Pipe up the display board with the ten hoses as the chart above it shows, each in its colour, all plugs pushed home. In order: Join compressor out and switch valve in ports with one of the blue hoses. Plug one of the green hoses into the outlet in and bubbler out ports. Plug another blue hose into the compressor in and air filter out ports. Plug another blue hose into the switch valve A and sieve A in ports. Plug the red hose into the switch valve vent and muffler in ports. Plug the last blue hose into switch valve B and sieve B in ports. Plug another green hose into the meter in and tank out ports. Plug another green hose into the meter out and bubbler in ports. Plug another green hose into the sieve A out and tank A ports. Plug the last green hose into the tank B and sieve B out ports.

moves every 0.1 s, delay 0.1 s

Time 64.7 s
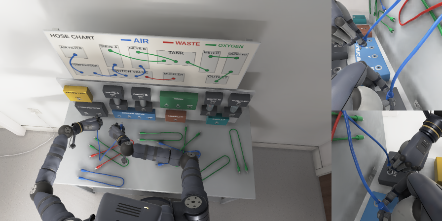C565 R439830373518563576402500522002t515535624i516558626m506545563r490543556l478542551e532804318 L403838387508567574401500511000t516463624i516441625m507455563r490457556l478458551e365791280

L500500504
hold
L500499501
hold
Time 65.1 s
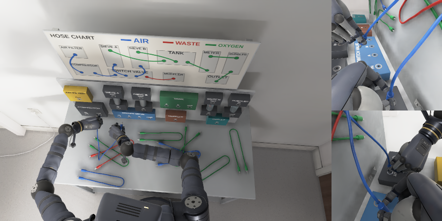C565 R439830373518563576402500522002t515535624i516558626m506545563r490543556l478542551e532804318 L403838388508567574401500511000t516463624i516441625m507455563r490457556l478458551e365791281

hold
hold
hold
L500501500501501500500
L500501501502502500500
